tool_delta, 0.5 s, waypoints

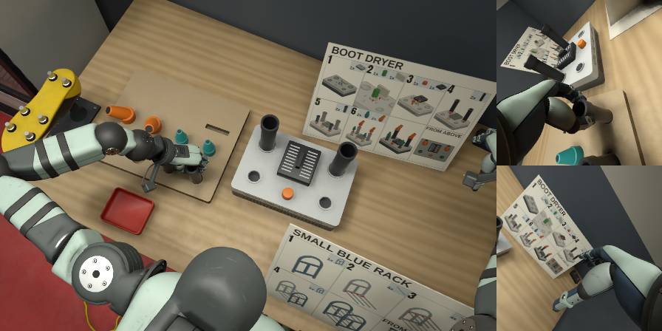R 451 750 288, 0 100 0, 24 0 97, 81, tips 13 -10 103, 18 89 104, 3 90 105, -11 90 102. L -136 1014 369, 1 100 1, -98 1 -21, 28, tips 13 -18 104, 20 -58 105, 5 -60 105, -8 -34 51. Base. Camera 1124, 1 94 35, 100 -1 0

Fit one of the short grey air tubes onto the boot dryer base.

R500500500 L520458409500500512486t501487497i499507499m500507498r500499497 B500500500
